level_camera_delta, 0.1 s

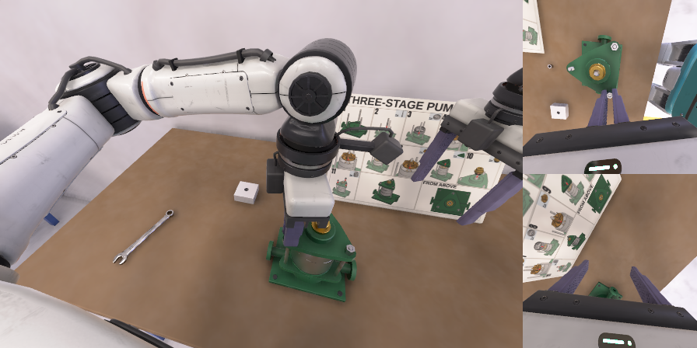R 349 301 267, 0 100 0, 22 0 -98, 100. L 51 324 196, 0 100 0, -1 0 -100, 12. Base. Head 21 43. Camera 480, 0 68 74, 100 0 0

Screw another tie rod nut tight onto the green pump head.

R500500500 L500500501500503500515 B500500500
